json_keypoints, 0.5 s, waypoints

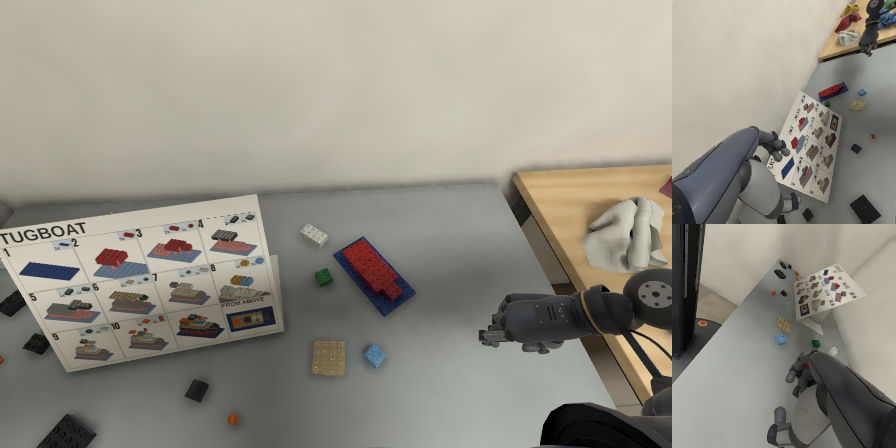R 245 -320 112, 0 0 -100, 27 96 0, 22, tips 17 21 106, 17 72 107, 6 43 74, -10 40 66, -21 39 59. L 269 444 438, 2 -3 -100, -76 65 -4, 49, tips 15 -15 124, 24 -78 125, 7 -79 125, -10 -40 66, -21 -39 59. Base. Camera 124 -10 666, 60 -8 -79, -13 -99 0
{"right": {"points": [244.1, -319.4, 232.5, 238.9, -340.3, 112.5, 250.4, -299.7, 112.4], "thumb": [16.8, 20.5, 105.8], "index": [17.0, 72.2, 107.3], "middle": [6.3, 43.3, 74.1], "ring": [-9.8, 40.2, 66.1], "little": [-21.4, 39.2, 59.5]}, "left": {"points": [266.8, 447.9, 557.8, 243.3, 466.1, 436.6, 295.2, 421.5, 439.2], "thumb": [14.7, -14.9, 124.1], "index": [24.2, -78.3, 124.7], "middle": [6.6, -78.5, 124.7], "ring": [-9.7, -40.3, 65.9], "little": [-21.1, -39.3, 59.4]}, "base": [0.0, 0.0, 0.000]}

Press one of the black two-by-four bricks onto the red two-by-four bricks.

{"right": {"points": [244.0, -319.3, 232.9, 238.8, -340.4, 113.0, 250.4, -299.3, 112.8], "thumb": [16.8, 20.5, 105.9], "index": [17.0, 72.3, 107.4], "middle": [6.3, 43.8, 73.6], "ring": [-10.0, 39.9, 65.9], "little": [-21.0, 39.2, 59.0]}, "left": {"points": [242.0, 570.9, 547.8, 214.0, 581.4, 426.6, 277.4, 554.8, 429.2], "thumb": [14.8, -14.9, 124.2], "index": [24.1, -77.7, 124.7], "middle": [6.6, -77.9, 124.7], "ring": [-9.8, -40.4, 65.2], "little": [-21.7, -39.4, 59.0]}, "base": [0.3, 0.0, 0.001]}
